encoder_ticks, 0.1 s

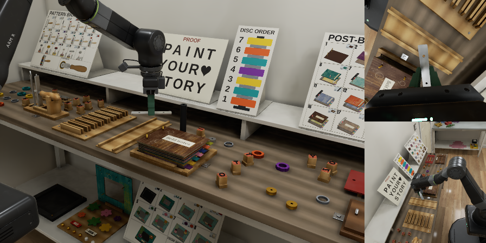R joints 8 46 72 0 61 49, 618 -148 92, 1 0 -100, 85 53 1, 21. Torso joints 458. Base. Camera -243 -716 462, 82 43 -37, 47 -88 2
2144,2575,2868,2049,2741,2609,21,458,0,0,2048

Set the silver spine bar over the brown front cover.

2163,2547,2916,2045,2726,2421,0,458,0,0,2048
